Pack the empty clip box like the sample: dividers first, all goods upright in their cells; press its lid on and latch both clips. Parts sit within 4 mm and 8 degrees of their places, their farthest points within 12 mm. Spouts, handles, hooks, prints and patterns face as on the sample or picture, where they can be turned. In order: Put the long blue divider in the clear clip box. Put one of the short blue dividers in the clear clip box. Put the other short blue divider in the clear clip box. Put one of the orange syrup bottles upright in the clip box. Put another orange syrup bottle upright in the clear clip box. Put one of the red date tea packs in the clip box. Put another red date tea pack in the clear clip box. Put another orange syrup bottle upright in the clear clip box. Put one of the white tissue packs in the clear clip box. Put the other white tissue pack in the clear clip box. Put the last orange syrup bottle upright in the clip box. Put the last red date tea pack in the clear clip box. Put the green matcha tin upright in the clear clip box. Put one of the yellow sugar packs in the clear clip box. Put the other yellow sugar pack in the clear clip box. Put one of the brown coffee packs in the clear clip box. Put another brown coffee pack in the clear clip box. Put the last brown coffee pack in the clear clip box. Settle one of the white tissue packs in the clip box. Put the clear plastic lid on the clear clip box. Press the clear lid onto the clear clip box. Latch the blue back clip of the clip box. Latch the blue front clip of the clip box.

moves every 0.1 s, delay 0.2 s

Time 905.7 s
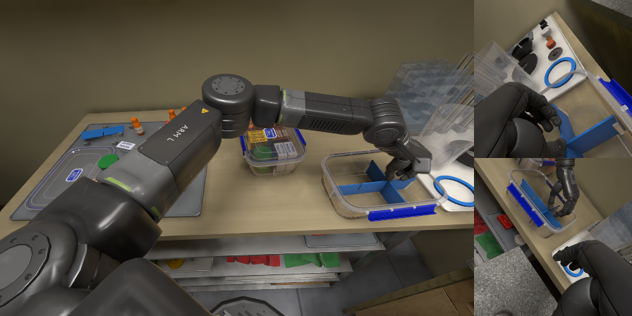C547 R640579260500600500456500590096t515488623i521606624m504606625r487607622l472604602e622550172 L598605325512599502401512491016t515468625i521437625m504438625r487437622l472434610e491550329 E534543

Lt501503500
Lt501503501
Lt501503501
L499500500t501510501i500494500m500494500r500494500l501495500
L499494500t501518501i500489500m500488500r500490500l501489500
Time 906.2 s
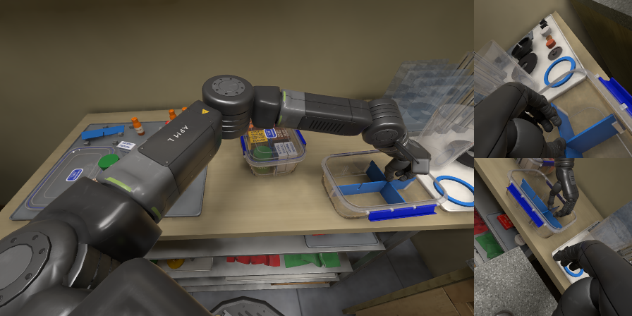C547 R640579260500600500456500590096t515488623i521606624m504606625r487607622l472604602e622550172 L599605325512599502401512491015t515468624i521437625m504438625r487437622l472434610e491551330 E534543

L498482500t501526500i500484500m500484500r501487500l500487500
L497466500t501529498i500485500m500484500r500484500l500485500
L489459509500498500500t500516499i500490500m500490500e490477503
L475464523500494500500t499501500l500494499e478478509
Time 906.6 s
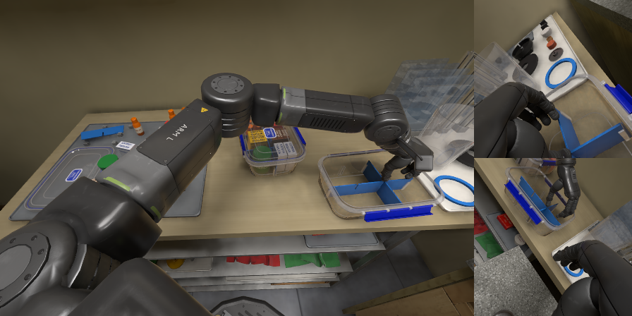C547 R640579260500600500456500590096t515488623i521606624m504606625r487607622l472604602e622550172 L598600325512599502401512490055t516491624i521422625m504422625r488423622l472420610e490548329 E534543

L460477540500490501500t499493501e464482514
L449488550500487501500t499493500e456489516
L445494553500486501500t500496500
L443497552500485501500
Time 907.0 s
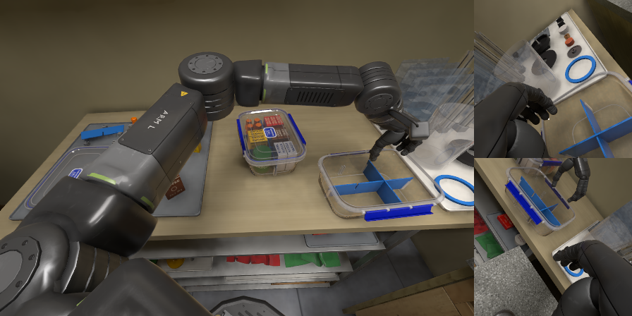C547 R639579260500600500456500590096t515488623i521606624m504606625r487607622l472604602e622550172 L586590337511599503403511480060t515492624i521417625m504417625r487416622l472415609e478541334 E534543

L440499551500484502500
L440498549500484502500e453495506
L438497548501484502500
L437497546501484502500
